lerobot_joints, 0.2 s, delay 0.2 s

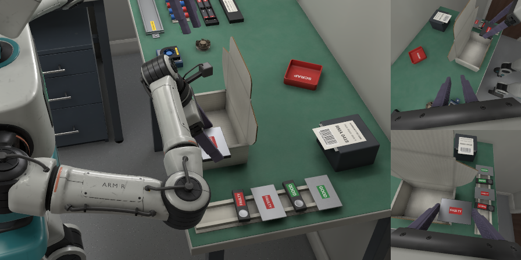R joints 77 21 -77 109 -127 101 87, 495 -53 117, 44 -5 -89, -11 -99 0, 99. L joints 66 47 -33 85 -97 103 -31, 552 282 216, 22 -39 -89, -87 -50 0, 30. Torso joints 384. Base. Camera 179 -897 1061, 22 67 -71, 95 -31 0
{"right_j1.pos": 76.7, "right_j2.pos": 20.6, "right_j3.pos": -77.3, "right_j4.pos": 108.9, "right_j5.pos": -126.5, "right_j6.pos": 101.3, "right_j7.pos": 86.7, "right_grip.pos": 77, "left_j1.pos": 65.6, "left_j2.pos": 47.1, "left_j3.pos": -33.0, "left_j4.pos": 85.5, "left_j5.pos": -97.1, "left_j6.pos": 102.9, "left_j7.pos": -30.9, "left_grip.pos": 24, "t1.pos": 384.3, "forward.pos": 0.0, "left.pos": 0.0, "turn_left.pos": 0.0}

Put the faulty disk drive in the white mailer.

{"right_j1.pos": 78.0, "right_j2.pos": 4.8, "right_j3.pos": -79.3, "right_j4.pos": 92.8, "right_j5.pos": -129.0, "right_j6.pos": 99.6, "right_j7.pos": 87.2, "right_grip.pos": 63, "left_j1.pos": 65.5, "left_j2.pos": 47.1, "left_j3.pos": -33.0, "left_j4.pos": 85.5, "left_j5.pos": -97.1, "left_j6.pos": 102.8, "left_j7.pos": -30.9, "left_grip.pos": 24, "t1.pos": 384.4, "forward.pos": -0.2, "left.pos": 0.0, "turn_left.pos": 0.0}
